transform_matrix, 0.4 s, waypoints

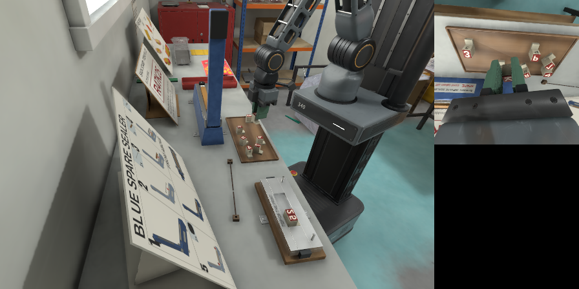R 401 -46 90, 1 0 -100, 13 99 0, 18. Base. Camera 924 498 511, -43 -67 -61, -85 52 3
matrix: -0.991 0.132 0.012 0.401 0.132 0.991 0.000 -0.046 -0.012 0.002 -1.000 0.090; gripper: 0.018
base: 0.000 0.000 0.000

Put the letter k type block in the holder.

matrix: -0.959 -0.285 0.001 0.458 -0.285 0.959 0.004 0.054 -0.002 0.004 -1.000 0.104; gripper: 0.000
